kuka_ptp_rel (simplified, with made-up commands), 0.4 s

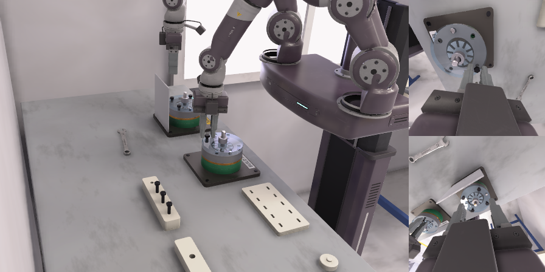R joints 33 15 22 110 0 33 -14, 348 -379 1053, 0 0 -100, -33 -94 0, 56. L joints -44 31 33 89 -1 27 117, 347 -89 953, 1 0 -100, 95 -32 1, 20. Torso joints 802. Base. Camera 829 889 1527, -38 -79 -47, -91 41 6

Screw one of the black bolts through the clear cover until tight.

L: PTP_REL {A1 0.16, A2 0.01, A3 -0.04, A4 -0.15, A5 0.37, A6 0.27, A7 12.99}
